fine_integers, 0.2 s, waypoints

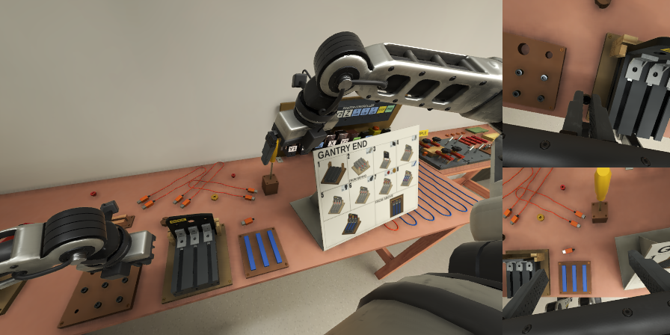R 387 -251 311, 37 0 -93, 0 -100 0, 110. L 378 139 109, 20 -4 -98, -18 -98 0, 10. Base. Camera 118 -34 546, 70 -31 -64, -41 -91 0
38656,-25053,31129,-30821,54,-5930,11000,37823,13948,10933,30927,-2775,3203,1022,0,0,0

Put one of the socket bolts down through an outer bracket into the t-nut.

38650,-25066,31119,-30813,80,-5855,11000,38362,2958,12644,30903,-2950,3362,832,-45,-3,4
